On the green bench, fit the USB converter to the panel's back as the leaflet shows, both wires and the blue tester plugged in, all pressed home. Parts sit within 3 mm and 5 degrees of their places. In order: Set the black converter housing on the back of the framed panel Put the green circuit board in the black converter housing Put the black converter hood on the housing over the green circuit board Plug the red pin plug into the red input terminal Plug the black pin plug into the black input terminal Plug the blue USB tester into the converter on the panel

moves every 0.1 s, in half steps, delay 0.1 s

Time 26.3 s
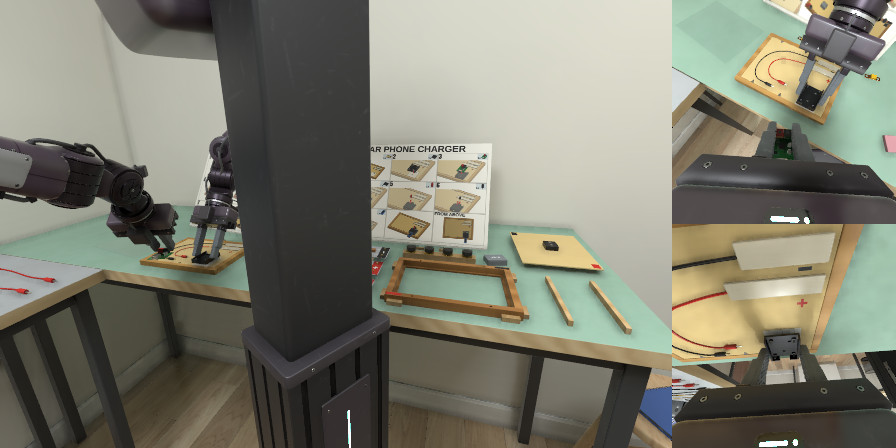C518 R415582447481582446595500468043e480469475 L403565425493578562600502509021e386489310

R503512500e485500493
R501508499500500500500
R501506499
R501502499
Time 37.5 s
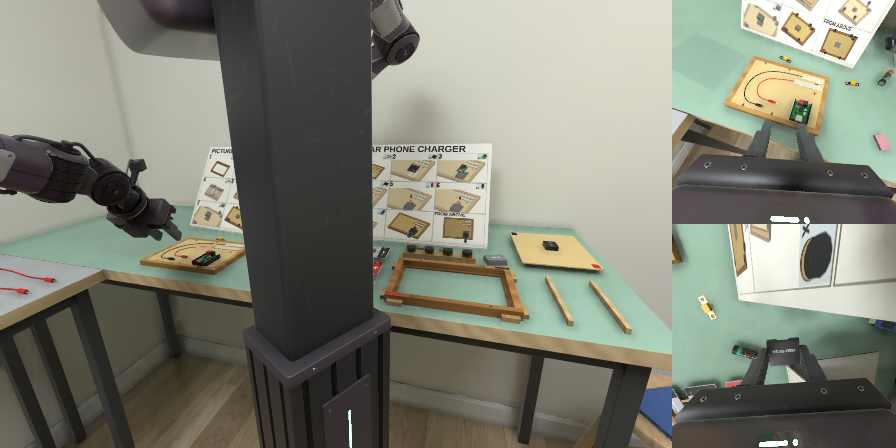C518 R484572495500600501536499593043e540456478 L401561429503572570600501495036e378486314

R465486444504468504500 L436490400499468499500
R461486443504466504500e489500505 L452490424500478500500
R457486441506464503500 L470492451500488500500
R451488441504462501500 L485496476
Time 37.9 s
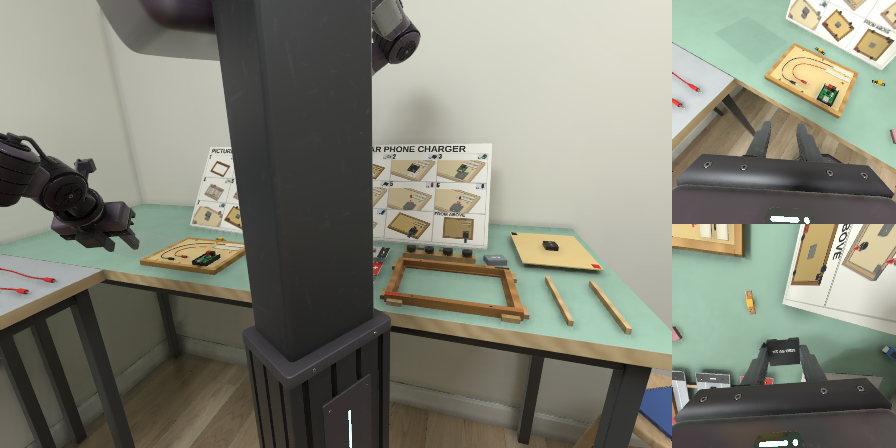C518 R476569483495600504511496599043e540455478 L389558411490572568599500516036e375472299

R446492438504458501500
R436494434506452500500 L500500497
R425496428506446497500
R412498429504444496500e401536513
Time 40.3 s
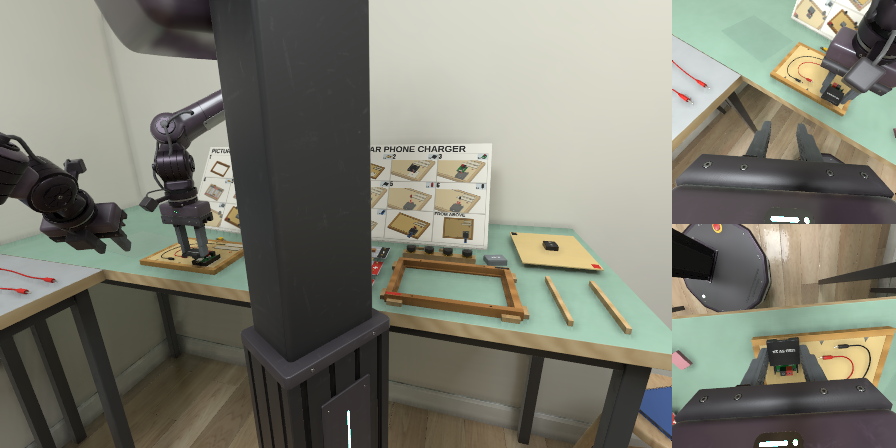C518 R412576441502600505406500533043e470473466 L388558409489572568599500517036e374470298

L503500500
hold
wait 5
R503498500 L506498500
hold
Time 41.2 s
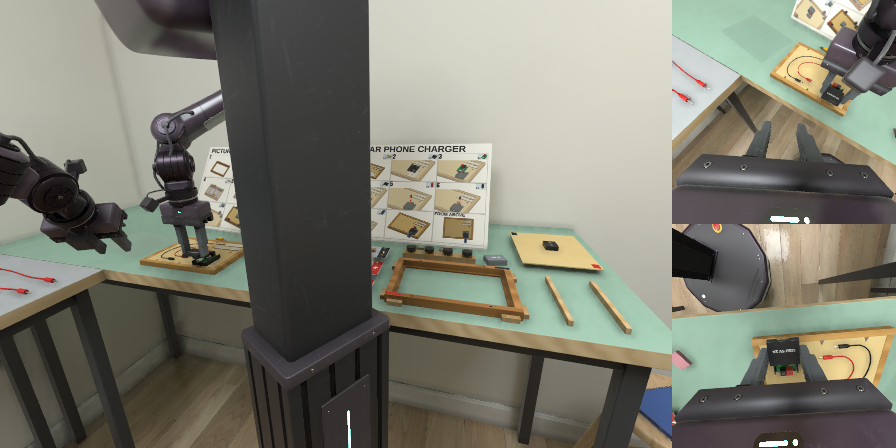C518 R412577441502600505406500533043e471473466 L388558409489572568599500517036e374470298

hold
hold
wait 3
R508502514
R514504526500498500500
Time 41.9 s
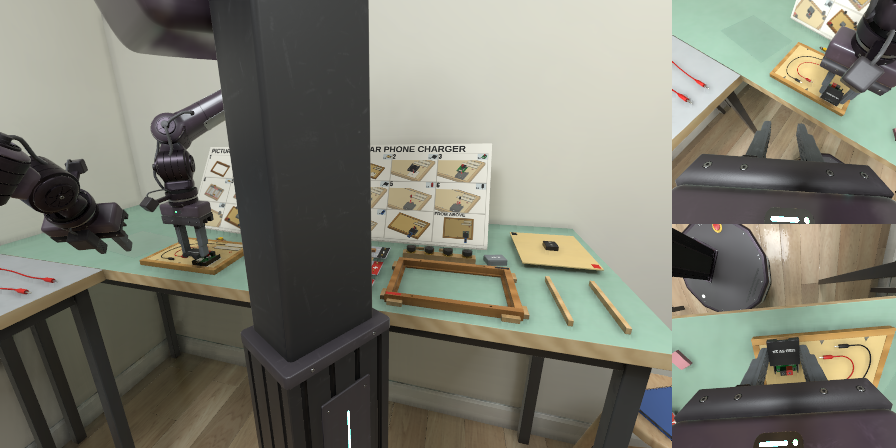C518 R412577441502600505406500533043e471473466 L388558409489572568599500517036e374470298

R512506527499498501500
R511510520
R508512511
R504512504
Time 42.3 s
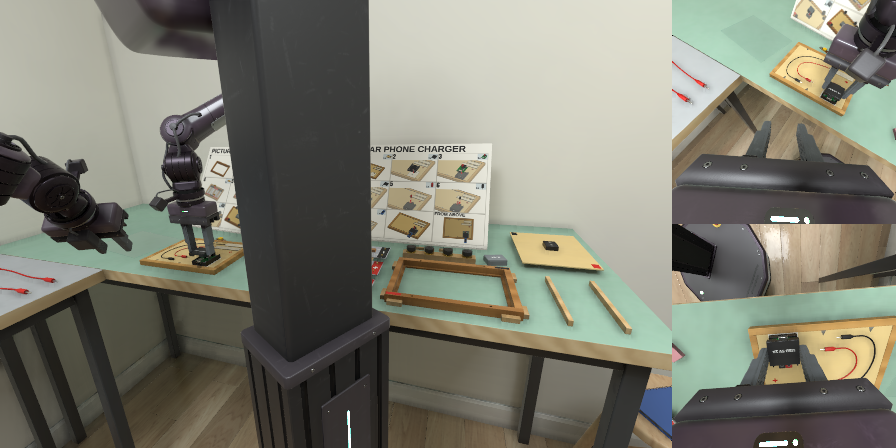C518 R415579447502600505405500532043e473473469 L388558409489572568599500517036e374470298

R503512500
R503510500
R501510499 L503498500
R503514500
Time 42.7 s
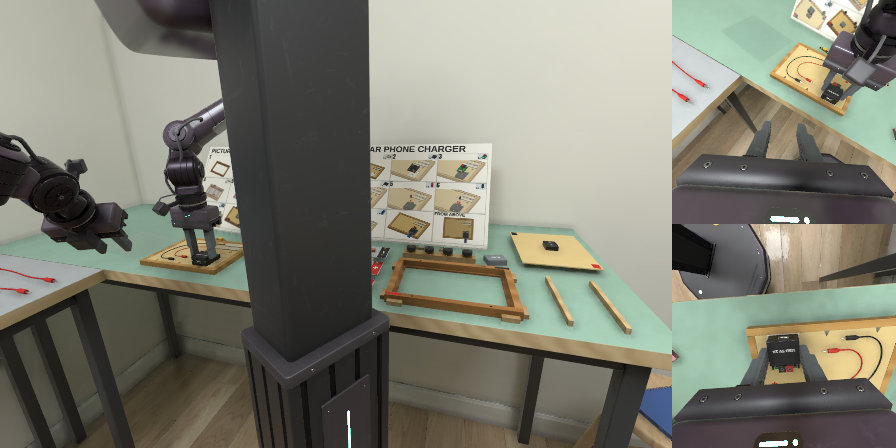C518 R415581447502600504405500532043e473474468 L388558409489572568599500517036e374470298

R503514500
R503516500
hold
hold
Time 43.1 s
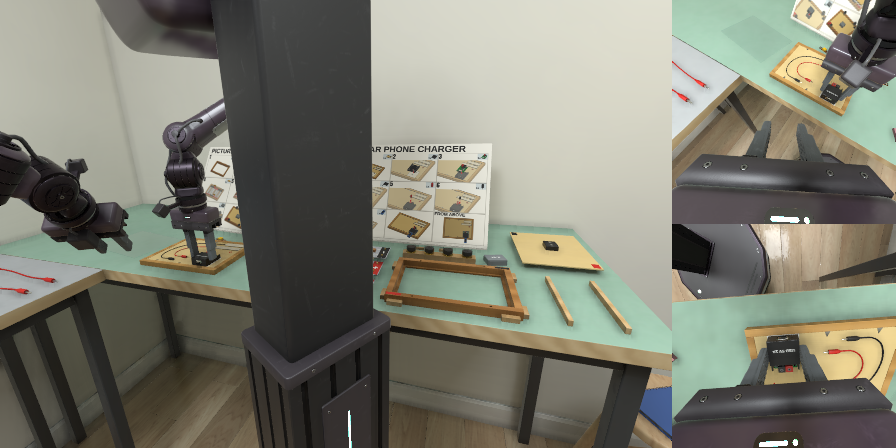C518 R414582447502600505405500532043e473474467 L388558408489572568599500517036e374470298

R503508500
R503502500e499496504
R503496500
R503492500
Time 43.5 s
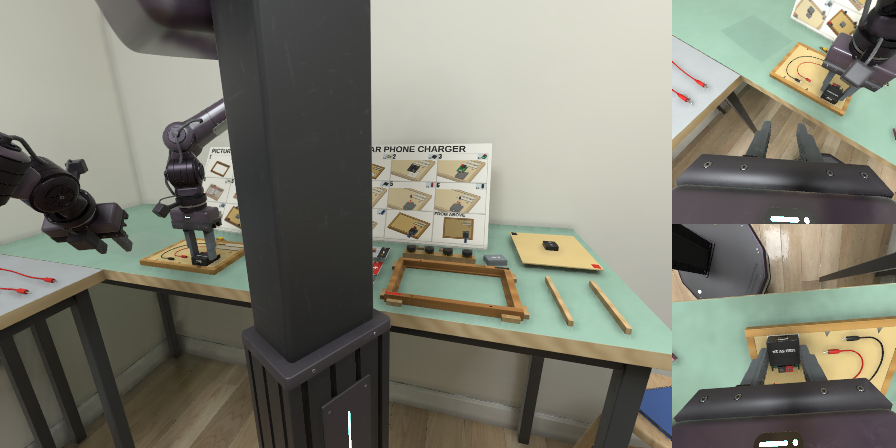C518 R414582447502600505405500532043e472474467 L388558409489572568599500517036e374470298

R503492500501500501500
hold
hold
hold
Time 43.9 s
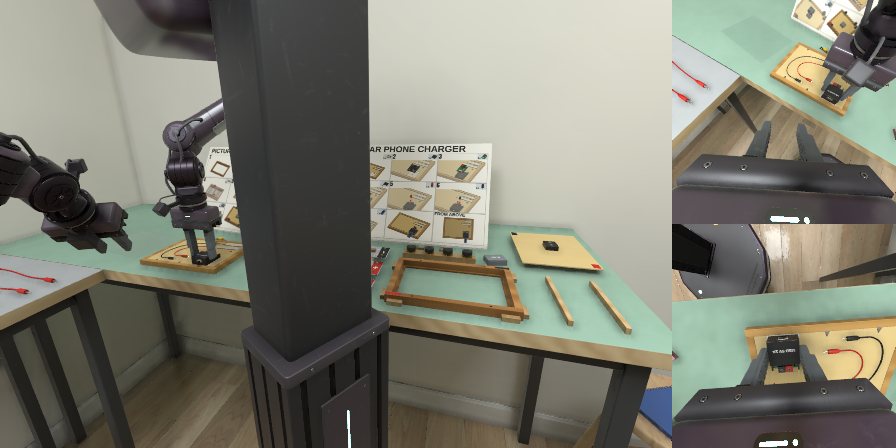C518 R415581447502600504405500532043e473473468 L388558409489572568599500517036e374470298

hold
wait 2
R503500500
R503504500501500501514
R503504500
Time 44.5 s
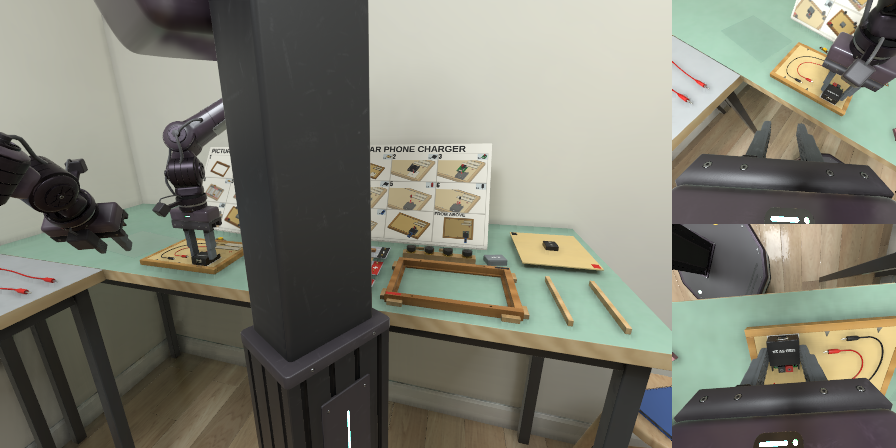C518 R415582447502600505405500532043e473473468 L388558409489572568599500517036e374470298

hold
hold
hold
hold
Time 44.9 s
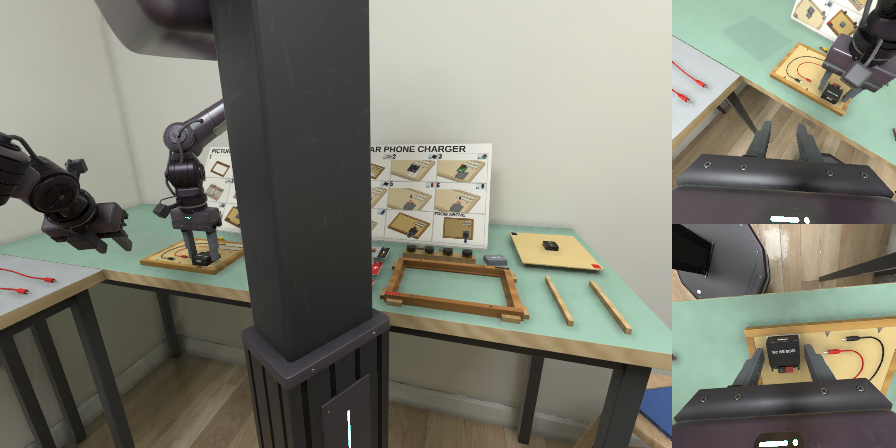C518 R415582447502600505405500532057e473473468 L388558409489572568599500517036e374470298

R504496499
R504478499
R503458500
R503440506503506506500
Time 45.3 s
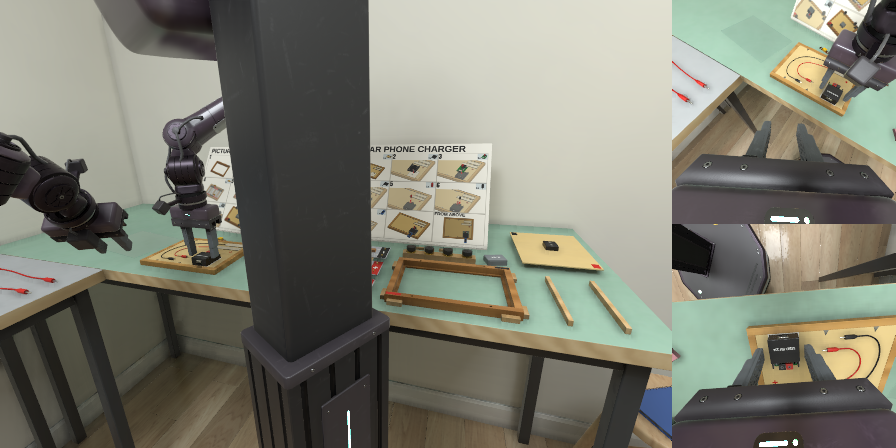C518 R415579447501600505405500532057e473473469 L388558409489572568599500517036e374470298

R504426516507516513500
R512420536514532526500
R518418555518546541500
R522426565516552548500e610470547
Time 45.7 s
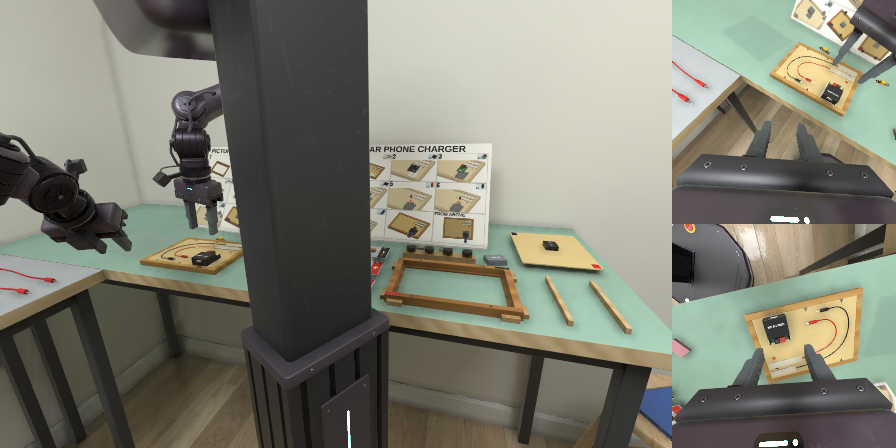C518 R416563453488598514414483547057e482467477 L388558409489572568599499517036e374470298

R523436567513552551500
R519444563508548551500
R518450558504542547500
R519454557499536542500
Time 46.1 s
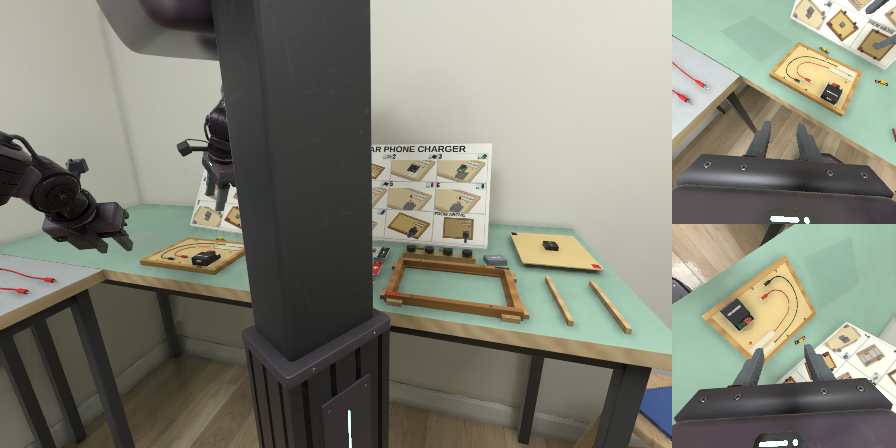C518 R420547468459585533454450573057e513460485 L388558409489572568599500517036e374470298

R520458553498530538500
R518462544500522528500
R515468533500514520500e535476499
R508482517
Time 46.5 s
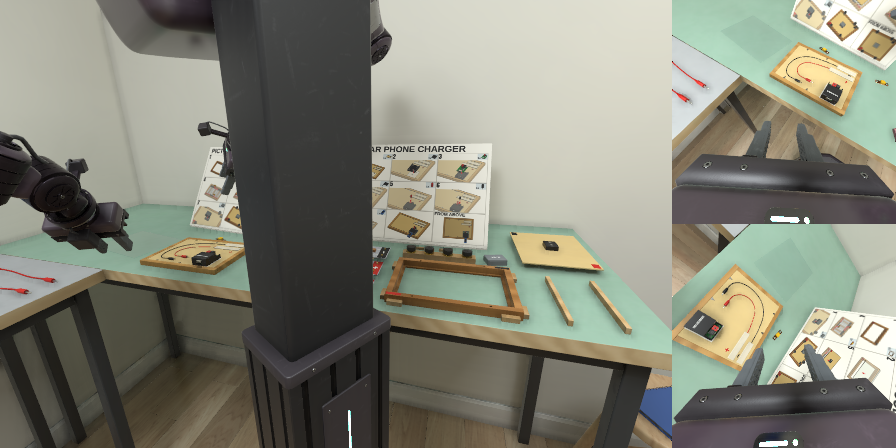C518 R424540478448576540479443580057e525455484 L388558409489572568599500517036e374470298

hold
hold
hold
hold
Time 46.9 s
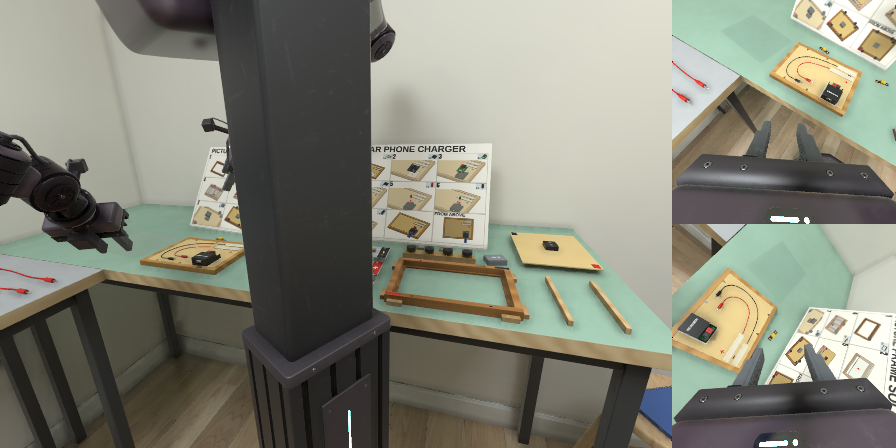C518 R424538479447574541481443580057e527453485 L388558409489572568599500517036e374470298

hold
hold
R501500496
hold
R501500499
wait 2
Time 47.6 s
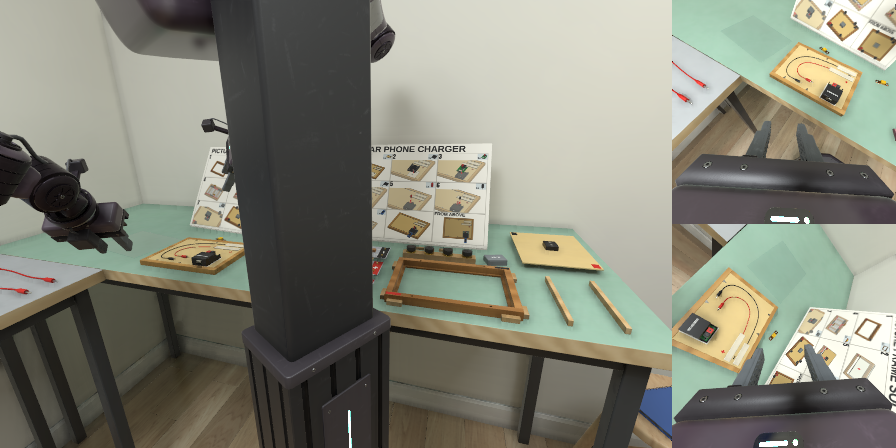C518 R424539479447574541481443580057e527453485 L388558409489572568599500517036e374470298

B500501498
B499504491
B498508482
B497513473
B496518464
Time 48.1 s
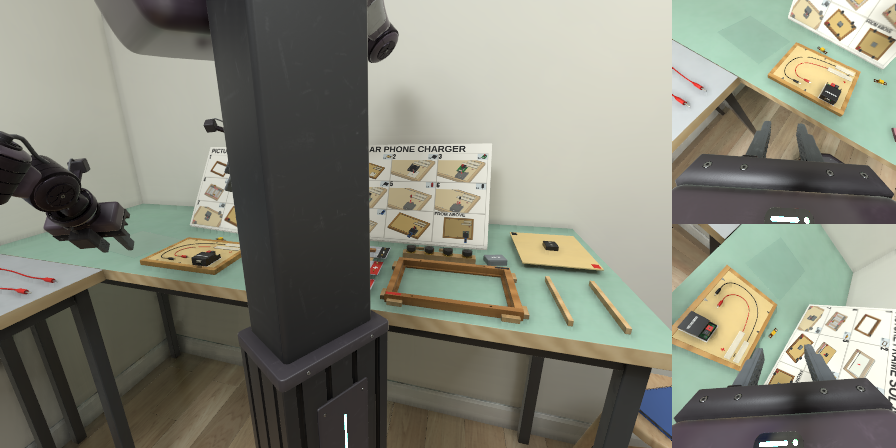C518 R427539479448574542484443581057e531453479 L388558411491572568599500513036e369470301

B495522455
B494525448
B493528441
B493530435
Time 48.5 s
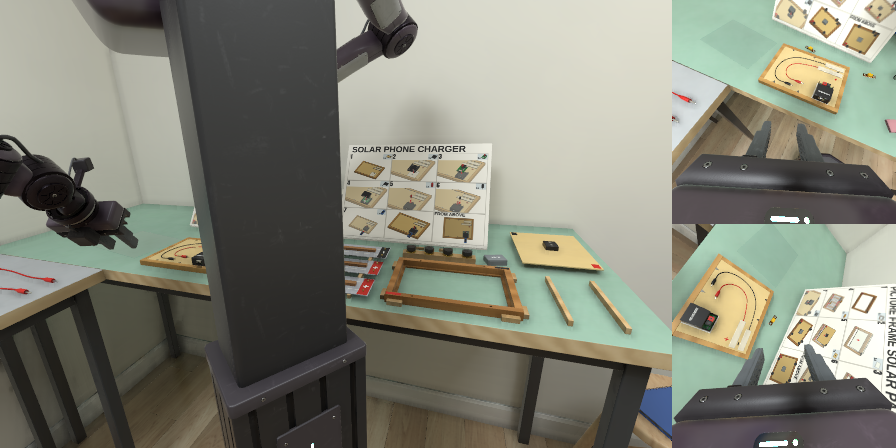C518 R437539476455574550496443582057e541453460 L389558414501572569600500498036e352470309

B494533430
B493535427
B493536424
B493537422
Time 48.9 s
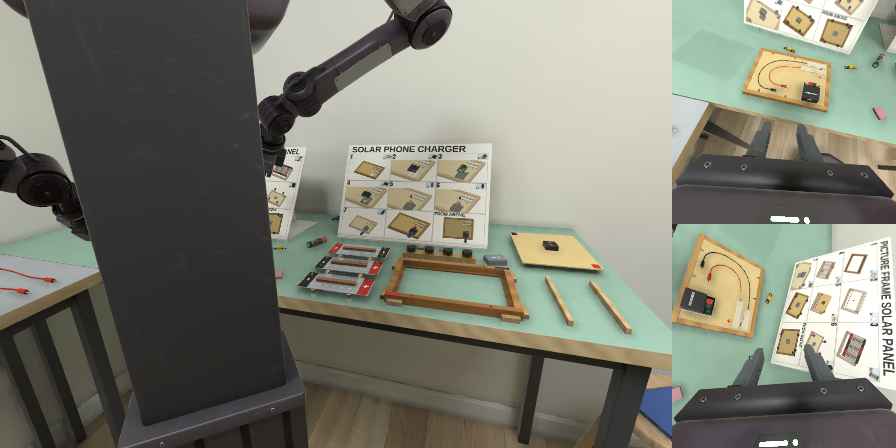C518 R453539470467574558514443581057e550453431 L392558420517572567597500476036e333470327

B493538420
B492537422
B493536424
B493535426
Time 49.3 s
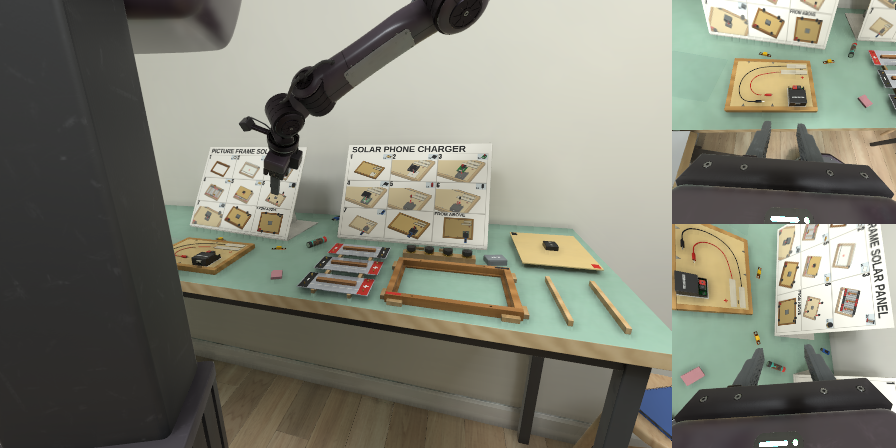C518 R467539460482574564533443575057e552453399 L396558426532572561588500453036e316470350

B493534430
B493531435
B494528441
B495525447
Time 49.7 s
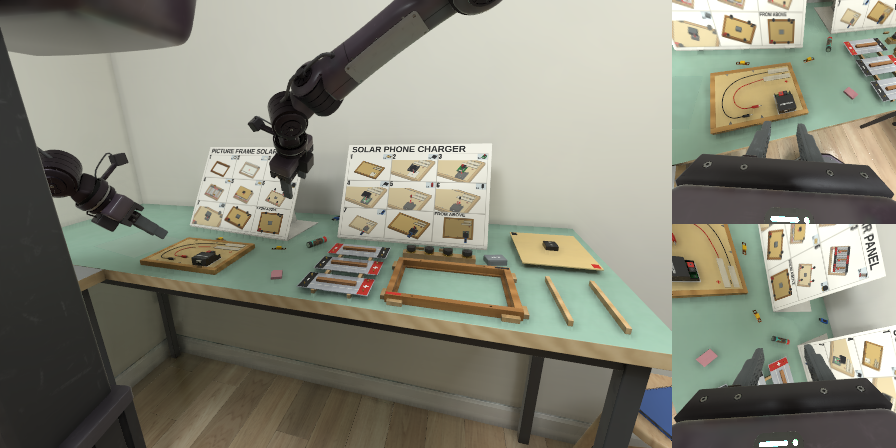C518 R477539448496574567548443566057e548453371 L401558430545572553577500436036e307470371

B495521455
B496517464
B497513472
B498509481
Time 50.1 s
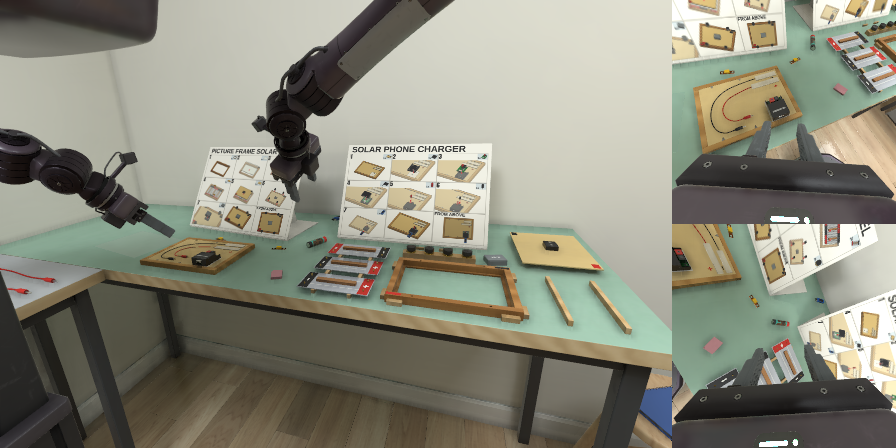C518 R482539440505574567556443560057e543453356 L404558432551572547568500426036e303470385

B499504491
hold
hold
L495504495492498492500
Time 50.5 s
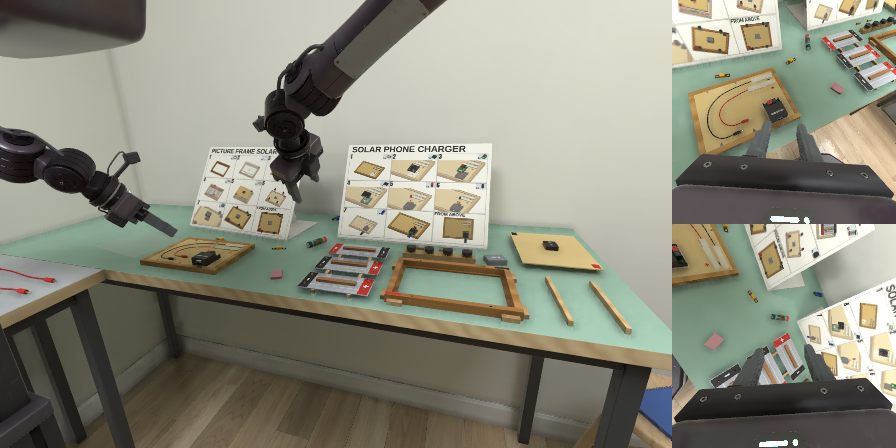C518 R483539439507574566558443558057e542453354 L405558433552572545566500425036e303470387

L486508491480498482495
L480512482467498471500
L474512475455498463491
L473512473448500458500
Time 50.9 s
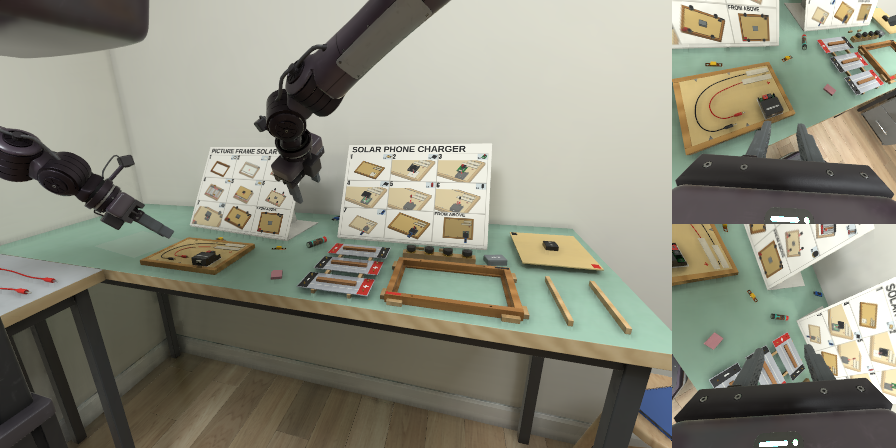C518 R484539439507574566558443558057e542453354 L403560431561571536566480427036e301466388

L473510473443502457497
L472510477444508459500
L474508483448514460495
L474508495461522464500
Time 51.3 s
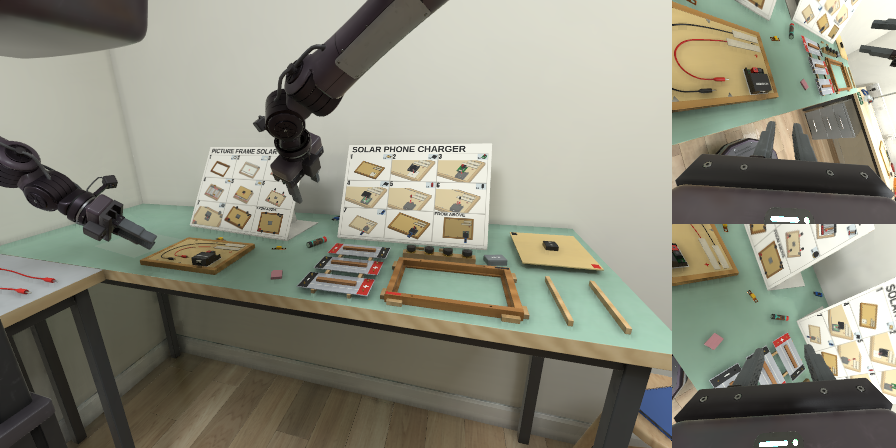C518 R484539439507574566558443558057e542453354 L396563426582557506550434445024e301464391

L475510508476528464500
L482512531506536470500
L491514551536540476500
L500516566560540483500
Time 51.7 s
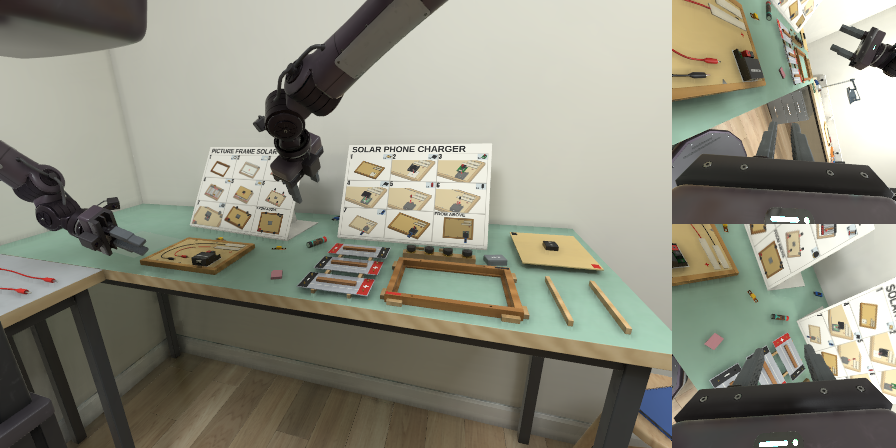C518 R483539439507574566558443558057e542453354 L390566430592532478516417446019e315475406

L508518572575540489503
L511518569583538494500
L515520566582536498500
L517522560572534500500
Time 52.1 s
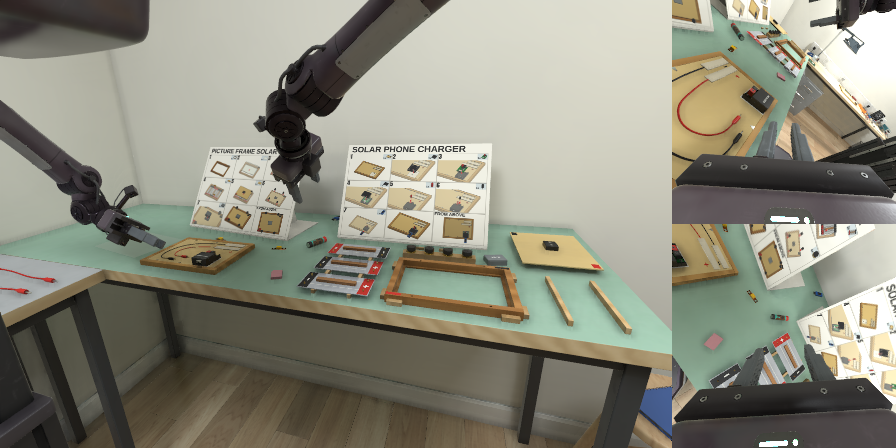C518 R484539439507575566558443558057e542453354 L391570444588538471491452413019e324474417

L518522553562530502503
L517522537544522503495e533492527
L515520519525512503500e527500519
L508510508513506501500e518504508
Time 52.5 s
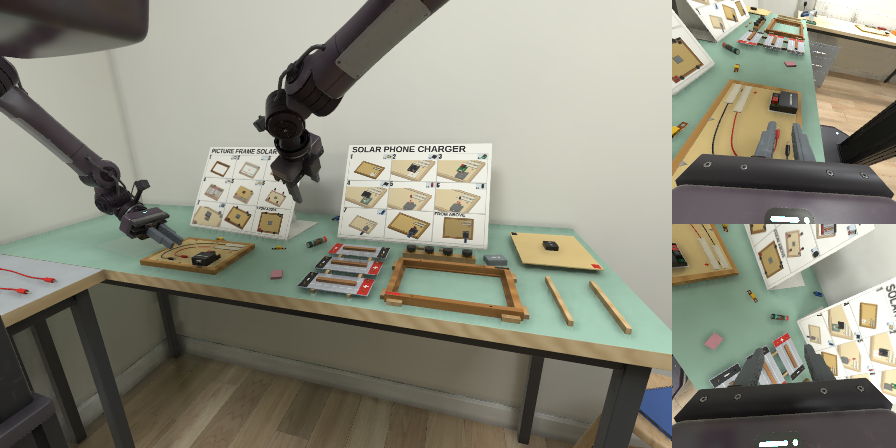C518 R484539439507574566558443558057e542453354 L395575456581551472470495405022e332472425

L502502500504502499506e509502504
Le505502503
hold
hold
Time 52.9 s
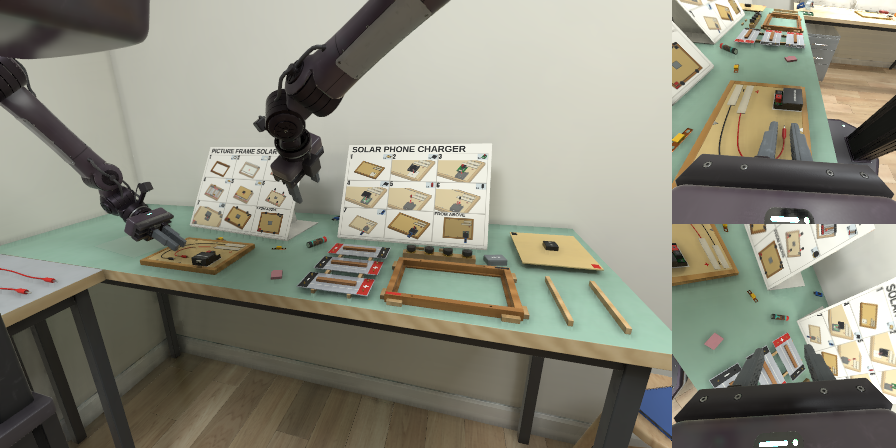C518 R484539439507574566558443558057e542453354 L396577457580553473467501405017e334472426

hold
hold
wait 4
L503512495
L506524492498498502500
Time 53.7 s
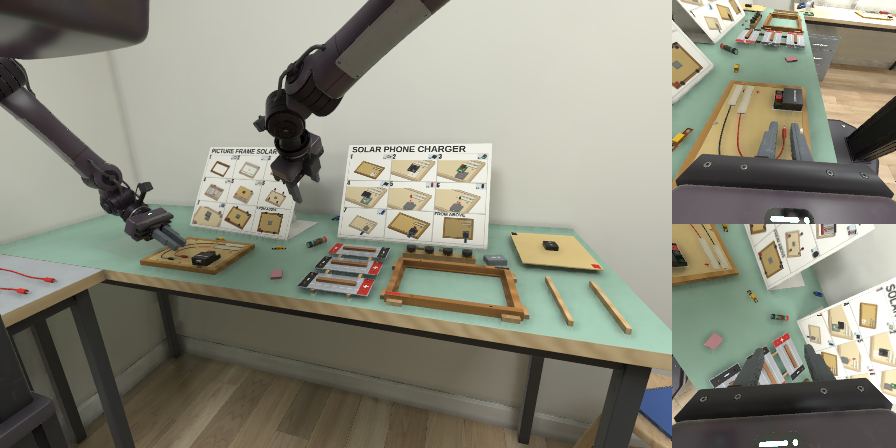C518 R484539439507574566558443558057e542453354 L396577457580553473468501405017e334472426

L510526492
L507522494500500500483
L505512495
L501502496
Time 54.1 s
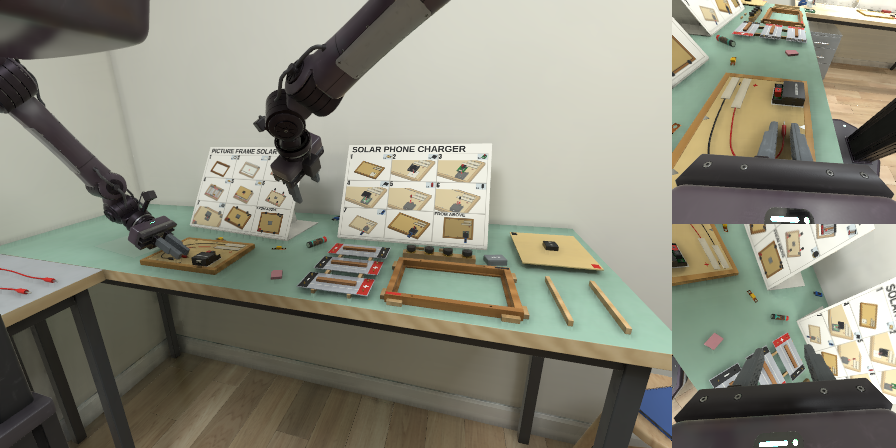C518 R484539439507574566558443558057e542453354 L398583456580553472468499405017e339477425

hold
hold
hold
L499498496
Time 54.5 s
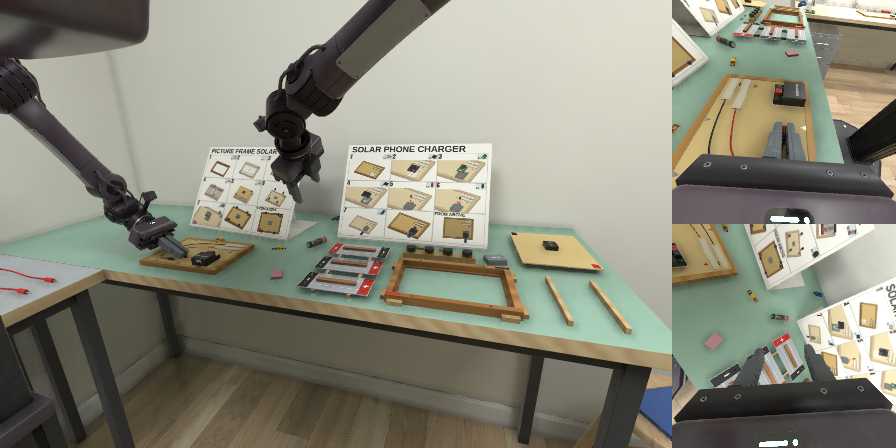C518 R484539439507574566558443558057e542453354 L398583456581553473468500405006e339477425

L499482496
L500464498503500503500
L506458499512502510500
L511462495522504518500
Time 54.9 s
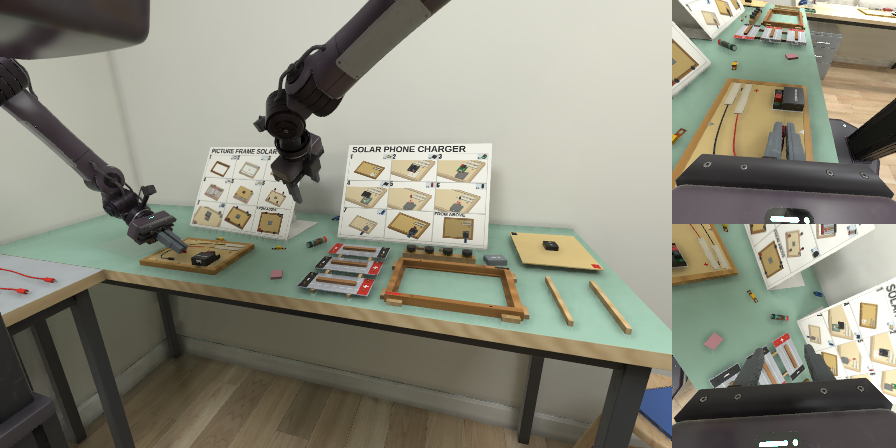C518 R484539439507574566558443558057e542453354 L399577456578557475468502405006e332470426

L519472494532508526500e467436516
L523484493540512534500e482442518
L525492494544514539500e496458517
L523496495545516543500
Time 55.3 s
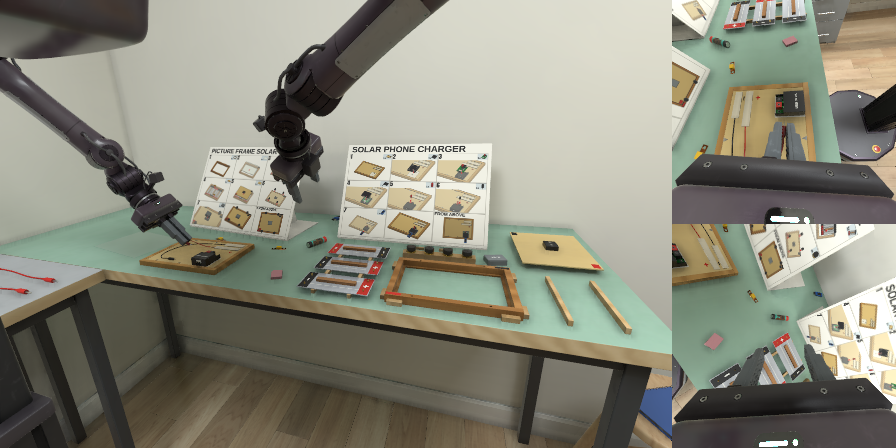C518 R484539439507574566558443558057e542453354 L403573455560579489457520412006e326458429

L523496495543518546500
L523496495543518548500
L522498497542520552500
L521498495541522554500
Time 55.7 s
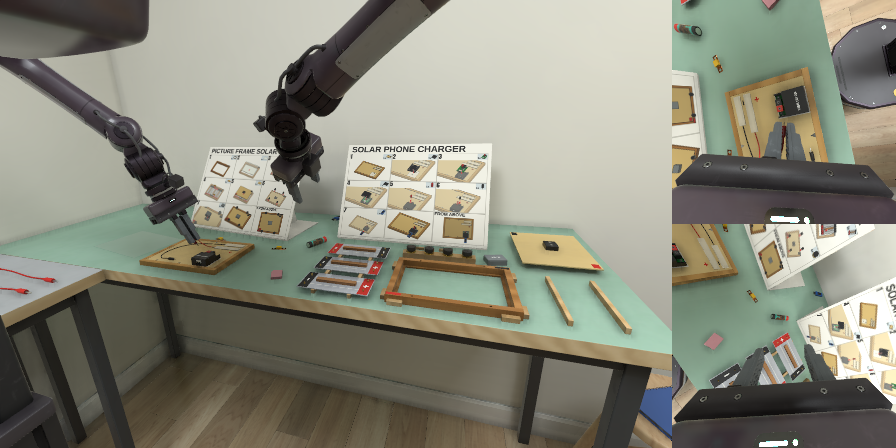C518 R484539439507574566558443558057e542453354 L408573454533594509439528425006e330455433

L524498497537522555500
L522500497535520558500
L522500499533520556500
L521502495528518553500
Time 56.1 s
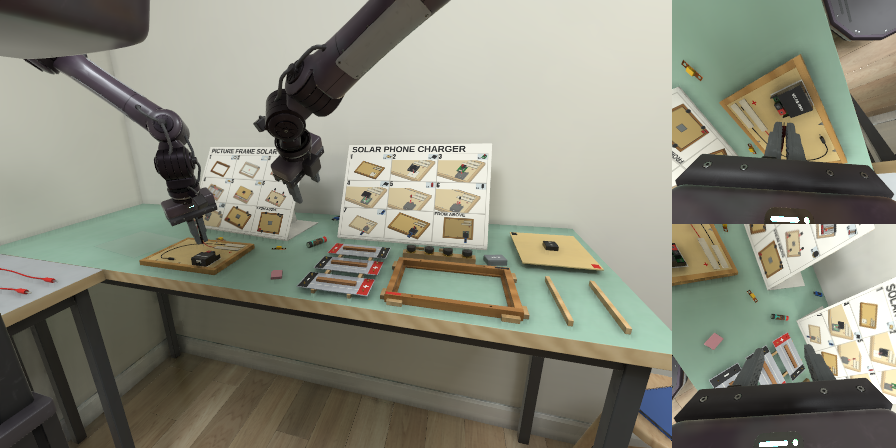C518 R484539439507574566558443558057e542453354 L414573453492593536416513447006e361460441

L517508494519512541500
L511510495512506526500
L501508496507502513500
hold
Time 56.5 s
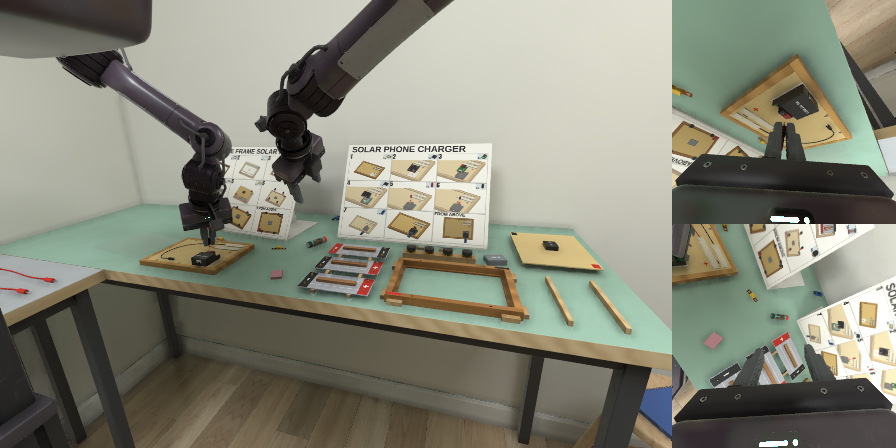C518 R484539439507574566558443558057e542453354 L417574453475585546412500453006e377466437

hold
hold
hold
hold
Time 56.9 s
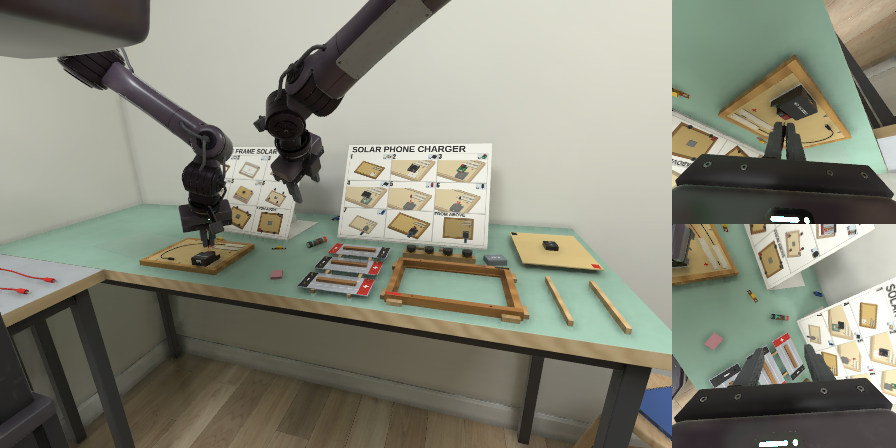C518 R484539439507574566558443558057e542453354 L416574453475585547412500453006e379467436

hold
L496498499
hold
hold
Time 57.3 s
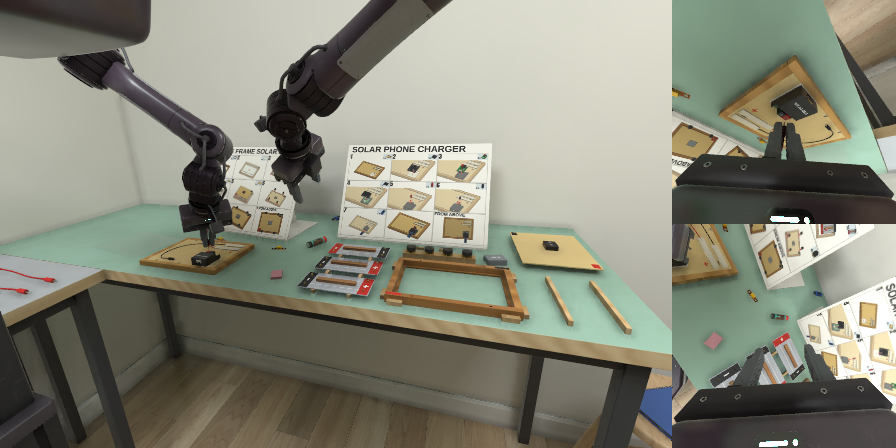C518 R484539439507574566558443558057e542453354 L416574453475585547412500453006e379467436

hold
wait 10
L495504497
L495510495
L497508495500502498500
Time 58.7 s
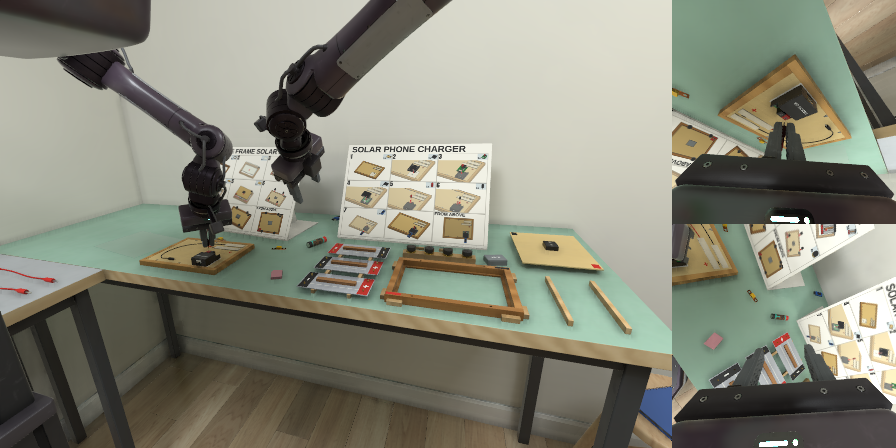C518 R484539439507574566558443558057e542453354 L416575453475585547412500453006e379467436

hold
L498504498
L498508500
L498510498
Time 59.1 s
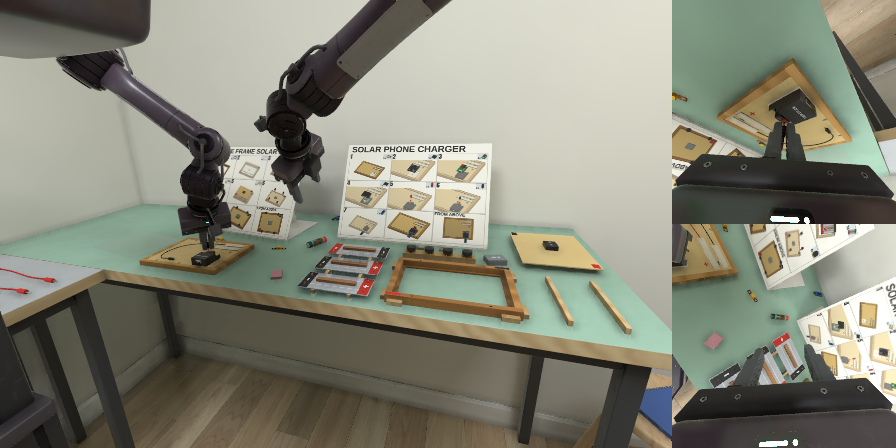C518 R484539439507574566558443558057e542453354 L416576452476585547411500454006e378467436

L498512498
L498514498
L496514499
hold
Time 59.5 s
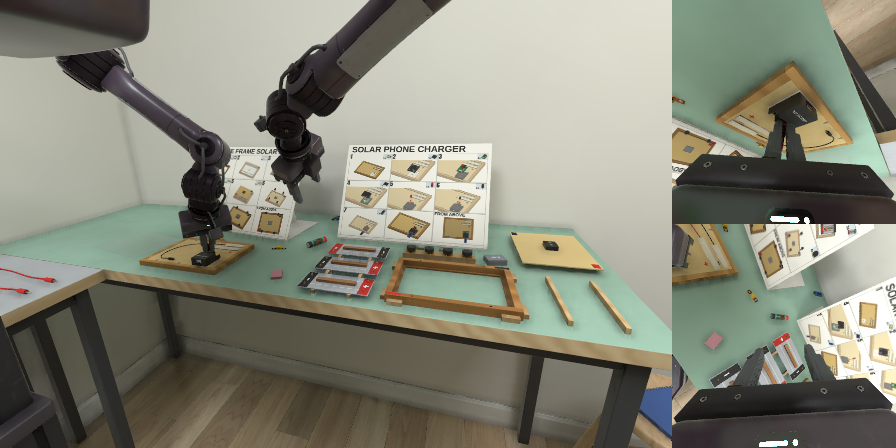C518 R484539438507574566558443558057e542453354 L416578452475585547411500454006e379468435

hold
L498506498
L498504498
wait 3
L498502498
L498500498
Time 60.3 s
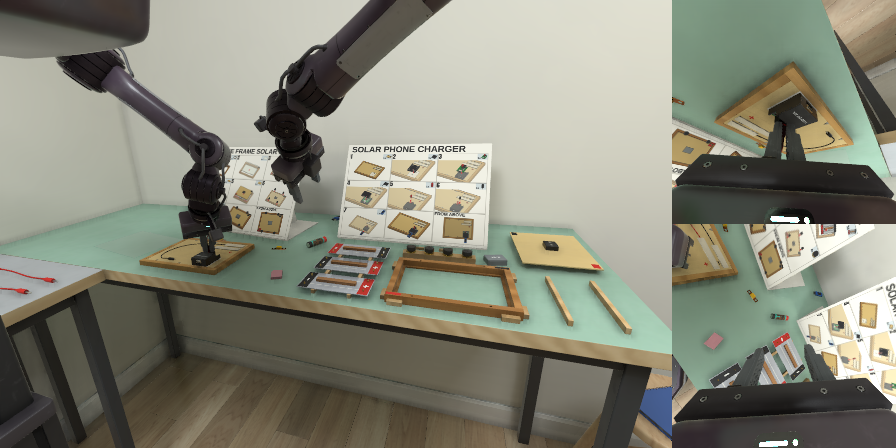C518 R484539439507574566558443558057e542453354 L416578452475585547411500454006e379468435

L498496498
L498494498
L498492498
hold
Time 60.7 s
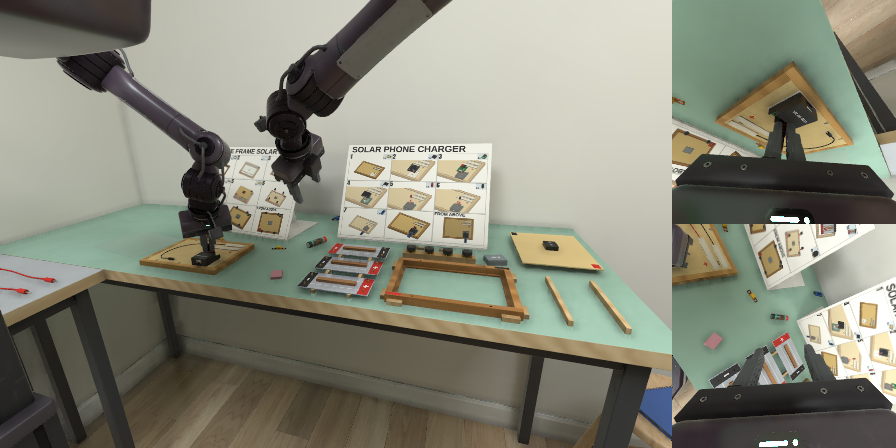C518 R484539439507574566558443558057e542453354 L416578452476585547411500454006e379468436

hold
hold
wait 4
L498502498
L498506498500500500514
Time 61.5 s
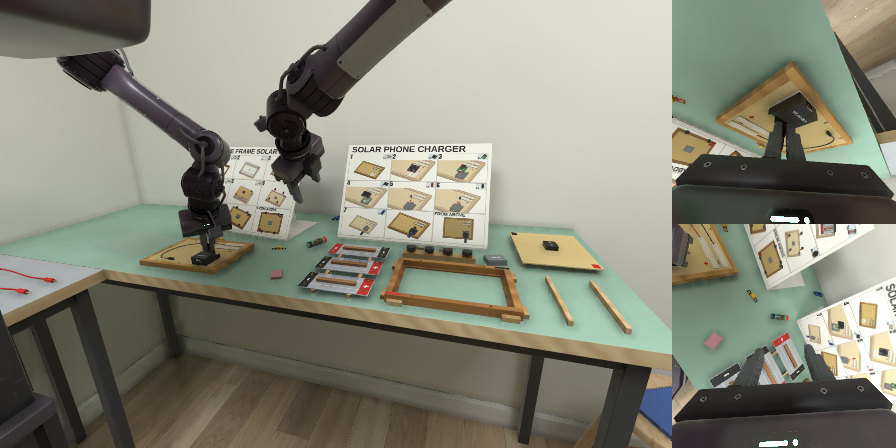C518 R484539439507574566558443558057e542453354 L416578452476585547411500454006e379468436

L497504497500500500511
L497502497
hold
L498502498500500500500
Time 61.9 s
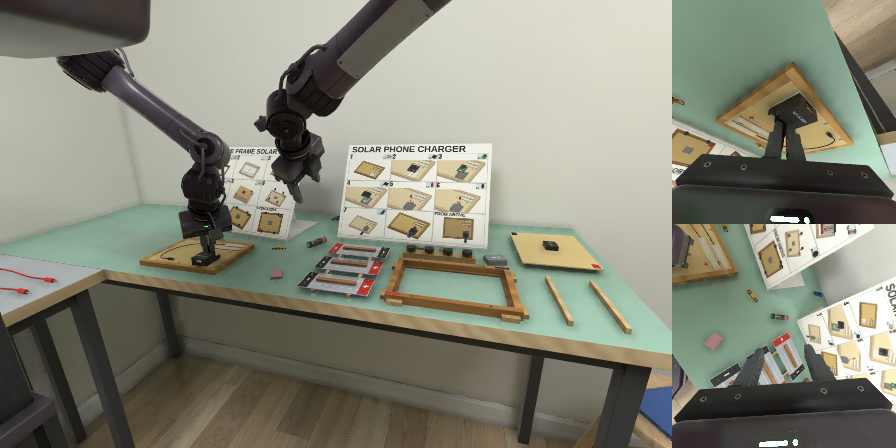C518 R484539439507574566558443558057e542453354 L416578452476585547411500454015e379468435

hold
L497498497
L501486487
L507472478
